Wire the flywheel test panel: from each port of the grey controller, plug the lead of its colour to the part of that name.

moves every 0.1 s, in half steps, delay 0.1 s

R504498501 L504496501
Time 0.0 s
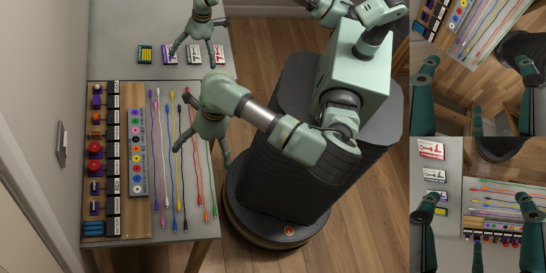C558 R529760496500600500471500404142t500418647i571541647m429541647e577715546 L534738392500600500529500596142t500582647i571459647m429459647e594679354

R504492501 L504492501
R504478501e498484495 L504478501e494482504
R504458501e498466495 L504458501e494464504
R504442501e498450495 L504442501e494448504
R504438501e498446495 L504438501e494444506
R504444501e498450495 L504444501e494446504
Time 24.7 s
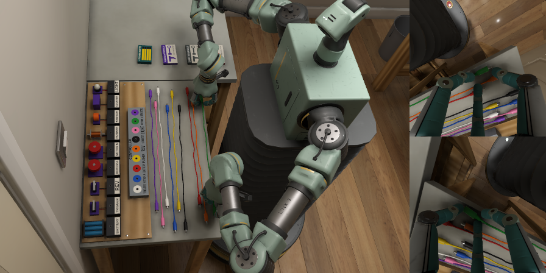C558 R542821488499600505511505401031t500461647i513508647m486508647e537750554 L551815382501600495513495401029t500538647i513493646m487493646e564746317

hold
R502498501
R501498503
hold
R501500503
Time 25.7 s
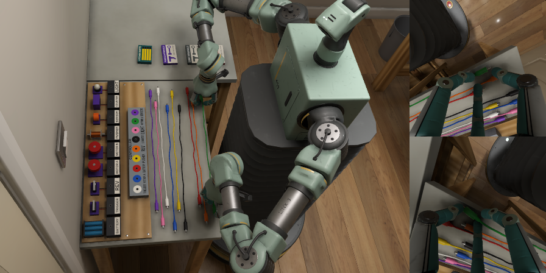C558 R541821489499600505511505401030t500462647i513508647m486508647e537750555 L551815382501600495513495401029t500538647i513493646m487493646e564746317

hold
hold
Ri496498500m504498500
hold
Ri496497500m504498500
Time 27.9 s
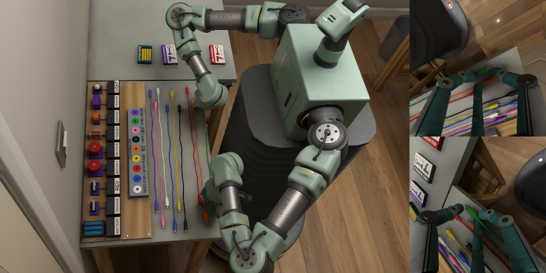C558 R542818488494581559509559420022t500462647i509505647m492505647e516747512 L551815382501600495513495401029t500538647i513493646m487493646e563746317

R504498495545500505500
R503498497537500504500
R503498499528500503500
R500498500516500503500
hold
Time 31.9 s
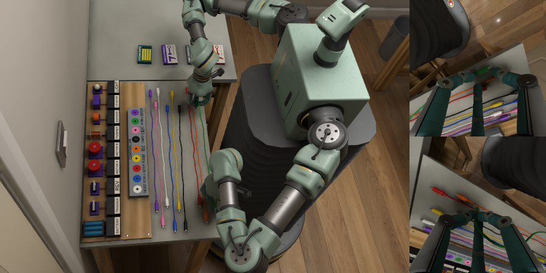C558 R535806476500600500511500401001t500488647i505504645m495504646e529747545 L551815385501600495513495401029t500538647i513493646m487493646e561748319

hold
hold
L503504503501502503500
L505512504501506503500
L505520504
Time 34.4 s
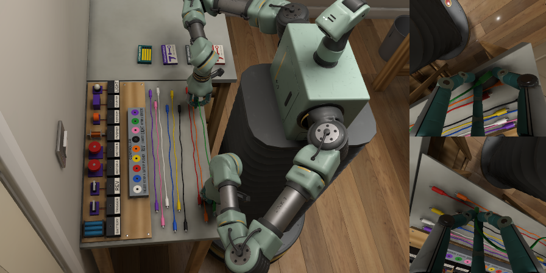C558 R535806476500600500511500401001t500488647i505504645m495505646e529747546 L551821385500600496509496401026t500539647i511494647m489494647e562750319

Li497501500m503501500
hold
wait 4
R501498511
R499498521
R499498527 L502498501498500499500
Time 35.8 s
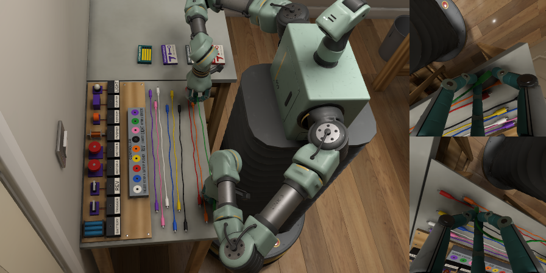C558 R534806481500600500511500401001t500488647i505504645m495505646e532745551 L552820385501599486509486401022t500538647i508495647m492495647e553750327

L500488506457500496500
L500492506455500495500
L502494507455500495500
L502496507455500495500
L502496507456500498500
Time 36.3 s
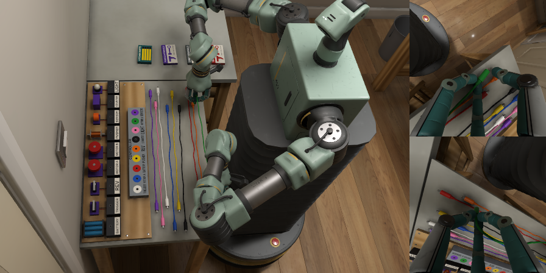C558 R534806481500600500511500401001t500488647i505504645m495505646e532745551 L551818386505589454508454412022t500538647i508495647m492495647e536748349

L502496505457500496500
L502498505457500496500e461492603
L501498504457500496500
L501498504465500497500
L501498503473500497500
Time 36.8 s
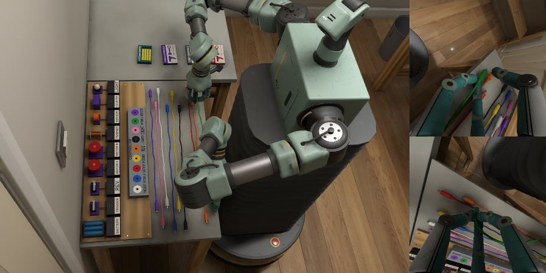C558 R534806481500600500511500401001t500488647i505504645m495505646e532745551 L551818386507568427506427432022t500538647i508495647m492495647e528747371

L502498501485500499500
L503498499
hold
hold
hold
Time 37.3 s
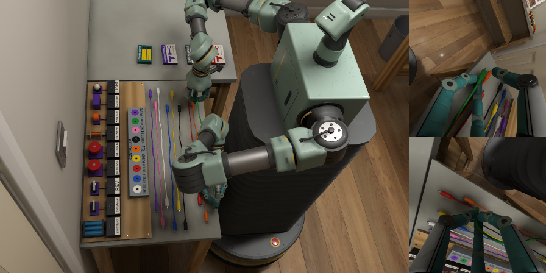C558 R534806481500600500511500401001t500488647i505504645m495505646e532745551 L551817387507562422506421439022t500538647i508495647m492495647e527747375

hold
hold
hold
R501498496
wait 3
Lt500492500i497502499m503502499
R503496499 Lt500496502
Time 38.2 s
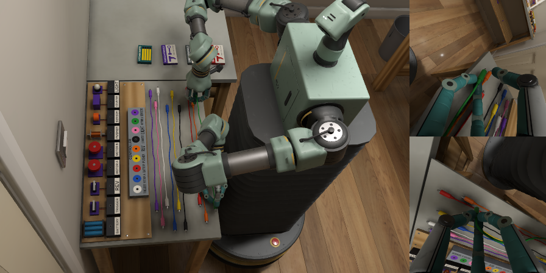C558 R534807481500600500511500401001t500488647i505504645m495505646e532745550 L551817387507562422506421438022t500538647i508495647m492495647e527747375

Lt500496502
Lt500496502
hold
Lt500495501
Lt500494501
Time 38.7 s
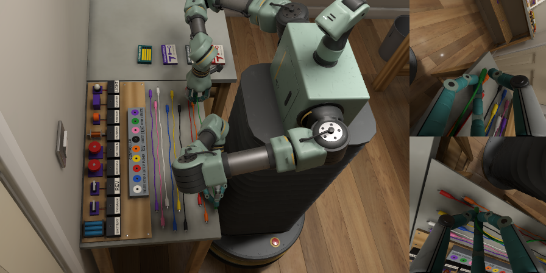C558 R534806481500600500511500401001t500488647i505504645m495505646e532745550 L551817387507562422506421438012t500529649i506497646m494497646e527747375

Lt500493500
Lt500491499
Lt500490498
Lt500490498
Lt500489496i500502499m501501499
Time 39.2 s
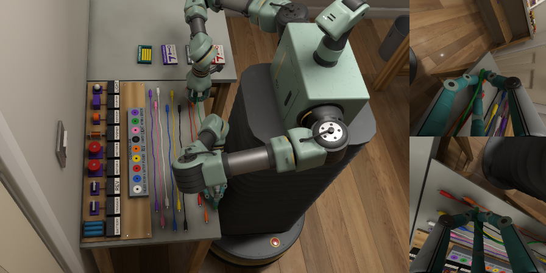C558 R534806481500600500511500401001t500488647i505504645m495505646e532745550 L551817387507562422506421438006t500519649i506496646m494496646e527747375

Lt500488495i499503498m501503498
Lt500487494i498505498m501505498
Lt500488494i497506497m502506497
Li496508497m502507498
Lt500489495m503509497
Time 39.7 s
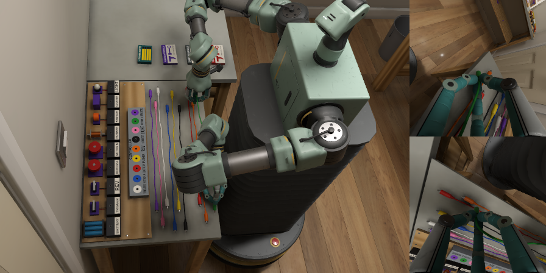C558 R534806481500600500511500401001t500488647i505504645m495505646e532745550 L551817387507562422506421438002t500512647i506496646m494496646e527747375

L503498497
hold
hold
R502498494 L502492501504500499500t500496498i498501499m502501499
R503498491 L501484504510500501500t500491495i492505495m508504495
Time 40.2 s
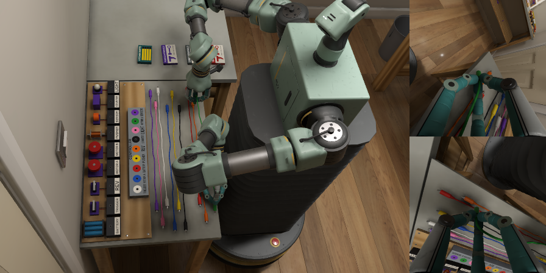C558 R534806481500600500511500401001t500488647i505504645m495505646e532745550 L551817386507562422506421438002t500512647i506496646m494497646e527747374

R505498480 L499474510520500503500t500486493i486509491m514508491
R505498474 L496468511530500504500t500485492i485510490m515510490
R505496468 L493466514539500503500
R505496468 L491470514545500505500
R505496474 L487474513547500505500
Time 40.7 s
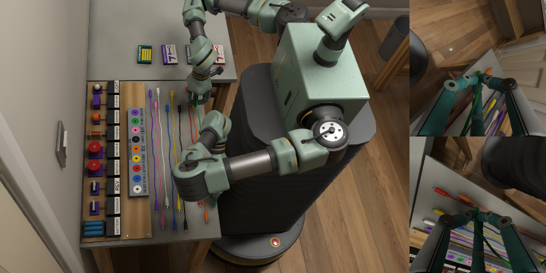C558 R535806476500600500511500401001t500488647i505504645m495505646e529747545 L550812390506576436507436424001t500512647i505496646m495496646e528742363

R504498482 L486480510547500505500
R503498491 L484482509545500505500
L484484509546500503500
L484484509547500505500e555500409
L484486509547500505500e560504411
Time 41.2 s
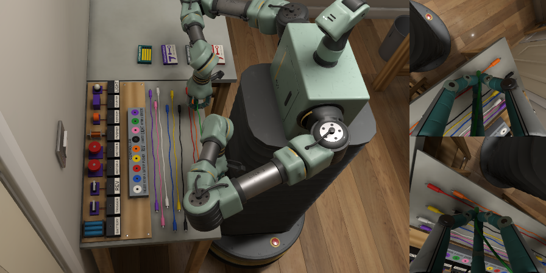C558 R535806473500600500511500401001t500488647i505504645m495505646e528747543 L546809393503594467509467406001t500512647i505496646m495496646e538742342

L486486510545500505500e564512418
L487488508539500503500
L491490508531500502500
L494492504520500503500
L497494503512500502500
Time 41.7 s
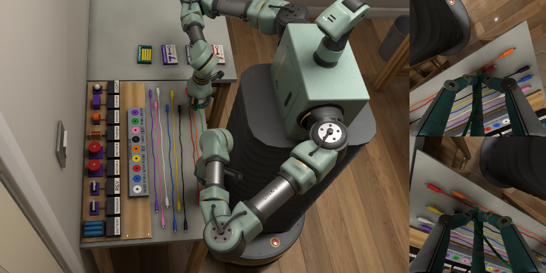C558 R535806473500600500511500401001t500488647i505504645m495505646e527747543 L543807396501600498509498400000t500512647i505496646m495496646e550744328

hold
hold
hold
hold
hold
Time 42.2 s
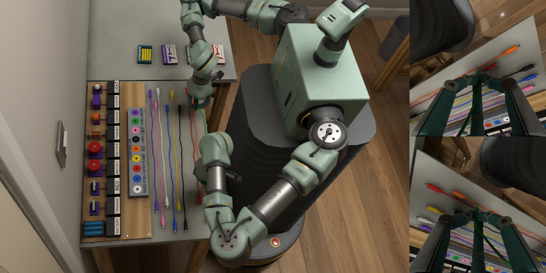C558 R535806473500600500511500401001t500488647i505504645m495505646e527747543 L543806396500600500509500400000t500512647i505496646m495496646e551744327

R494492498500504500500 L497496503499500497500
R486486493501510498500 L489492507499502496500
R468476487501518498500 L467484516499506496500
R453466482499526497500e486478487 L445478524501510498500
R440456477499534497500 L419468533500516500500
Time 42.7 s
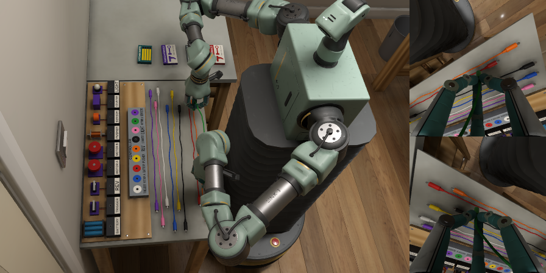C558 R530803471501600500502500400001t500488647i505504645m495505646e526746541 L538804398503600500506500400000t500512647i505496646m495496646e548743329

R431450474499538496500 L399460542499518504500
R428448471501540496500 L389456547498520506500
R426448470501542496500 L386454548499522504500
R431450472501538496500 L386456548499522502500
R441456475501534496500 L386456548499522502500
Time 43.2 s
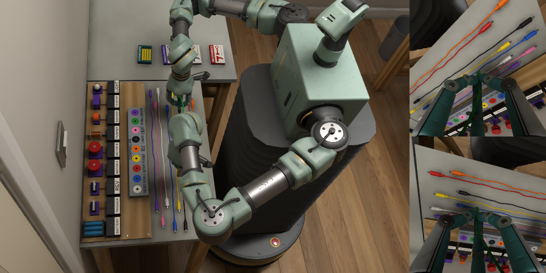C558 R515793466504600500474501403001t500488647i505504645m495505646e521739534 L516797407501600499492499400000t500512647i505496646m495496646e536734343

R457466483501526498500 L385464547499522502500
R472476488500518500500 L384472549499522504500
R487486495 L382482548499522504500
L381488550499522504500
R500496500 L380494548499522504500
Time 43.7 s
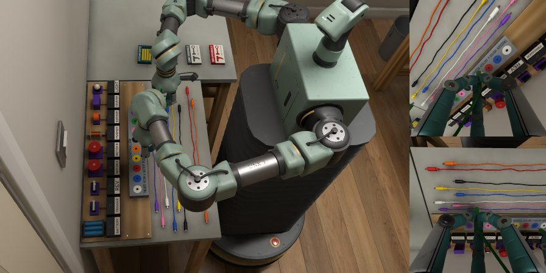C558 R507788463506600499460502409001t500488647i505504645m495505646e519737531 L489791418500600498475498403000t500512647i505496646m495496646e526727362

L385500547499522504500
L397510541499520504500
L415520532499516502500
L444528521500510500500
L471528511501506498500
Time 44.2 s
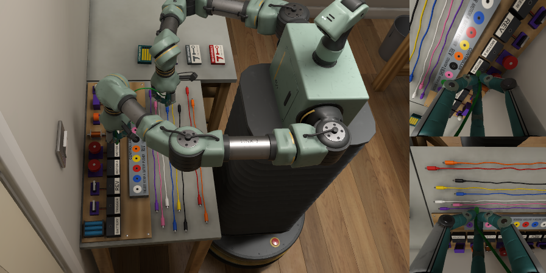C558 R507788463506600499460502409001t500488647i505504645m495505646e519736531 L465793428499600497460497408000t500512647i505496646m495496646e522727388

L490520503
hold
L503502497
hold
hold
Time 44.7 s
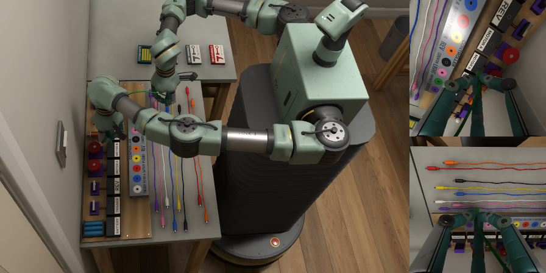C558 R507788463506600499460502408001t500488647i505504645m495505646e519736531 L463796429500600497459498409000t500512647i505496646m495496646e522729392

hold
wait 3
L506496496
L508496496
hold
L505496498
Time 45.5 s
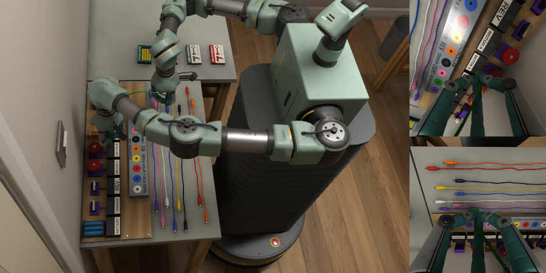C558 R507788463506600499460502409001t500488647i505504645m495505646e519736531 L463796429500600497459498409000t500512647i505496646m495496646e522729391

hold
hold
L504506499
L503518499
L503530499
L503534497497500501500
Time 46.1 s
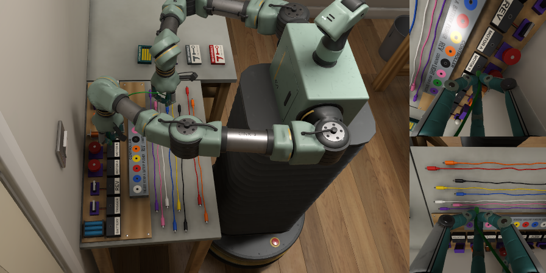C558 R507788463506600499460502409001t500488647i505504645m495505646e519736531 L463800429500600497459498409000t500512647i505496646m495496646e522731393

L505530498
L505524498
L504516499
L505514498
L505512498
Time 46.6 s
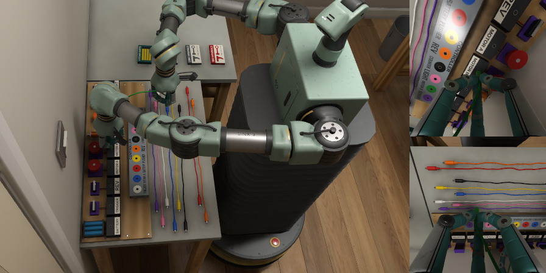C558 R507788463506600499460502408001t500488647i505504645m495505646e519736531 L463805429500600496459496409000t500512647i505496646m495496646e523734395

L505514498
L505518498
L505522498
L506524496
L506524496
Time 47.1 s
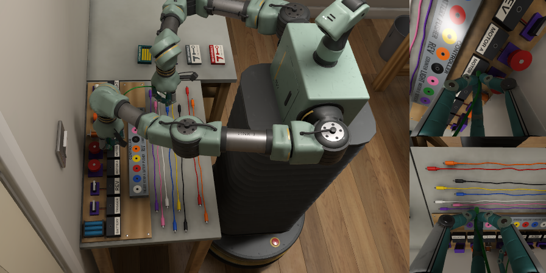C558 R507788463506600499460502409001t500488647i505504645m495505646e519736531 L462808429499600496459496409000t500512647i505496646m495496646e523736396

L506514496
L506512496
L506506496
L506500496
hold
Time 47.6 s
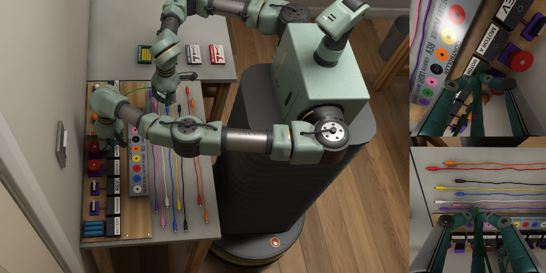C558 R507788463506600499460502408001t500488647i505504645m495505646e519737531 L462808429499600496459496409001t500512647i505496646m495496646e523736396

hold
hold
Lt500504499i504498500m496498500
L505500498
Lt500505499
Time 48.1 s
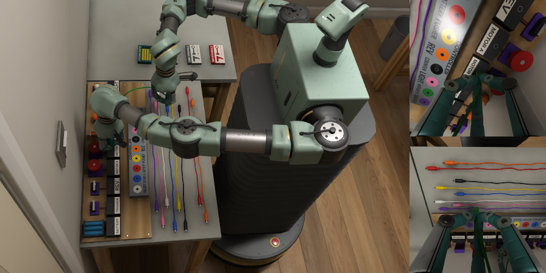C558 R507788463506600499460502408001t500488647i505504645m495505646e519736531 L462808429500600496459496409006t500515646i507494645m493494645e523736396

Lt500505499i504498500m496498500
Lt500505499i504498500m496498500
Lt500507500m496498500
Lt500508501i504498500m496498500
Lt500509501i504499499m496499499
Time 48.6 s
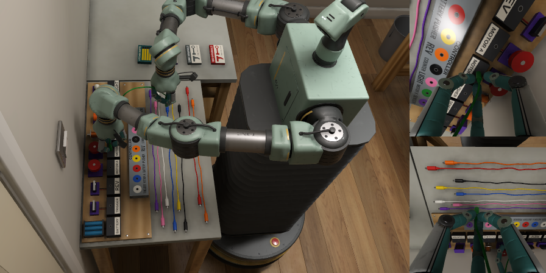C558 R507788463506600499460502408001t500488647i505504645m495505646e519736531 L462808429500600496459496409019t500524646i512492645m488492645e523736396

Lt500509501i504499500m496499500
Lt500509501i504498500m495498500
Lt500508500i505498500m495497500
Li505498501m495497501
Li506497501m494497501
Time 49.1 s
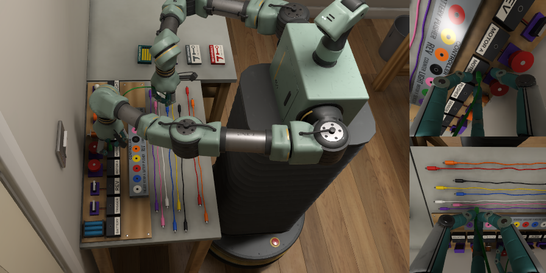C558 R507788463506600499460502409001t500488647i505504645m495505646e519736531 L462808429500600496459496409037t500537647i518490645m481489645e523736396

R501498498 Lt500498500i512493501m489494501
R491498495 L504490495t500505500i518490501m483490501
R477498492499502502500 L503480491t500512500i519489501m481489501
R453502488 L500460481502500501500t500511500i514492500
R429508484 L499440472
